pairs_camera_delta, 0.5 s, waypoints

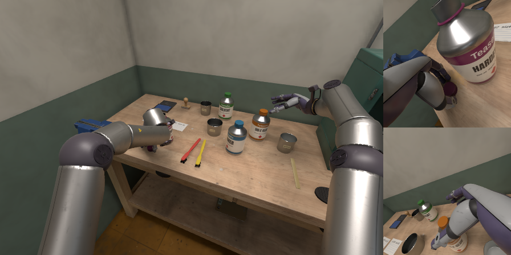R 381 -102 784, -78 18 61, 45 -51 73, 106, tips 17 -12 136, 28 114 137, 5 115 138, -18 116 134. L -202 92 831, 0 82 58, 67 43 -61, 48, tips 17 -19 137, 25 -83 138, 5 -83 138, -15 -83 134. Camera 580, 0 -81 -59

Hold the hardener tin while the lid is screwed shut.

R: position x=+0 y=+0 z=+0 thumb thumb_x=+0 thumb_y=+0 thumb_z=+1 index index_x=+0 index_y=+0 index_z=+1 middle middle_x=+0 middle_y=+0 middle_z=+0 ring ring_x=+0 ring_y=+0 ring_z=+0 | L: position x=+0 y=+0 z=+0 grip=-15 thumb thumb_x=+0 thumb_y=-7 thumb_z=+0 index index_x=+0 index_y=+10 index_z=+0 middle middle_x=+0 middle_y=+10 middle_z=+0 ring ring_x=+0 ring_y=+11 ring_z=+0
